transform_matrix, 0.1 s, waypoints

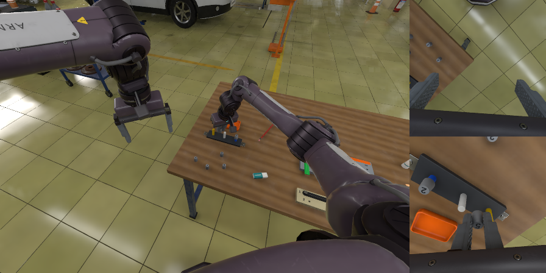R 657 -299 83, 26 0 -97, 0 100 0, 15. L 512 6 316, 0 0 -100, 0 100 0, 110. Camera 132 -29 690, 62 -22 -75, -34 -94 0
right matrix: -0.966 0.001 0.257 0.657 0.001 1.000 0.000 -0.299 -0.257 0.000 -0.966 0.083; gripper: 0.015
left matrix: -1.000 0.001 -0.001 0.512 0.001 1.000 0.002 0.006 0.001 0.002 -1.000 0.316; gripper: 0.110

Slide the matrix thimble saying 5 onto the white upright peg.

right matrix: -0.965 0.004 0.263 0.655 0.004 1.000 -0.001 -0.313 -0.263 0.000 -0.965 0.083; gripper: 0.000
left matrix: -1.000 0.000 0.000 0.512 0.000 1.000 0.000 0.007 0.000 0.000 -1.000 0.316
